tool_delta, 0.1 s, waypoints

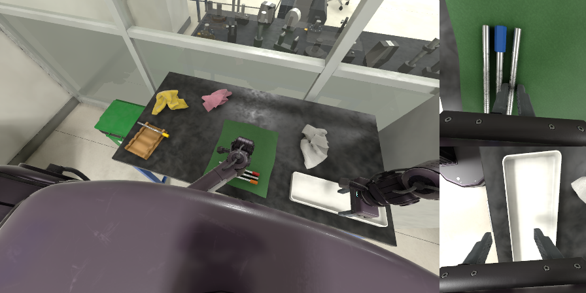R 443 625 101, 0 100 0, 29 0 96, 71. L 85 743 282, 0 100 0, 32 0 95, 14. Base. Head 15 62. Camera 1558, 0 88 47, 100 0 0

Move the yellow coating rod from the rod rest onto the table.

R500500500501500502500 L500500499500500500500 B500500500 E500498
